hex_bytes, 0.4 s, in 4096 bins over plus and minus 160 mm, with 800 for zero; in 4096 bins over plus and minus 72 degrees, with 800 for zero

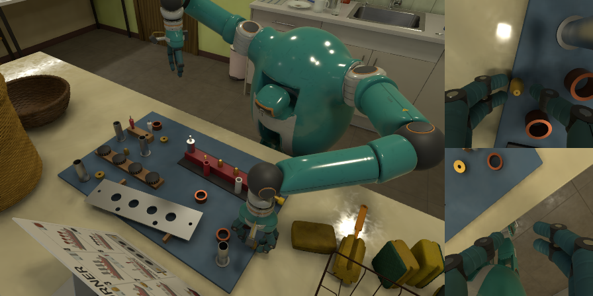R -151 471 940, 0 100 0, -38 0 92, 34, tips 0 -27 146, 12 25 147, -12 25 147. L 94 649 363, 0 100 0, -93 0 37, 25, tips 0 22 146, 12 -21 147, -12 -21 147. Base. Camera 683, 2 67 74, 100 -2 0

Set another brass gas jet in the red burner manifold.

800800800800800800B948008008008008008008008008008047FB839800800800D858007C17FF8008348018008327FF800800800
